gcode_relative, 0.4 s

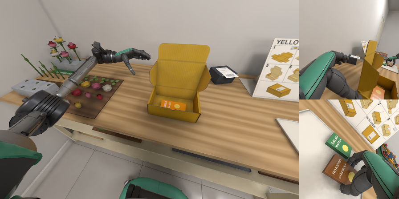R 436 -691 861, 0 -13 -99, 100 -2 0, 55, tips 15 11 125, 24 81 125, 6 81 126, -10 40 66, -21 39 59. L 607 192 1028, -25 -83 -50, -76 49 -43, 96, tips 15 12 123, 21 -106 124, 4 -106 126, -13 -107 122, -28 -103 103. Base. Camera 147 21 1275, 66 19 -72, 24 -97 -4

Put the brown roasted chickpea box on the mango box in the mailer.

T1 G91 G1 X-0.8 Y-0.4 Z14.4 A0.0 B0.0 C0.0 S38.2
T1 M100 (thumb) -0.4 7.0 -1.2
T1 M100 (index) -0.8 -4.8 -0.9
T1 M100 (middle) 0.0 -4.7 -1.1
T1 M100 (ring) 0.0 0.0 -2.6
T1 M100 (little) 0.0 0.0 -1.3
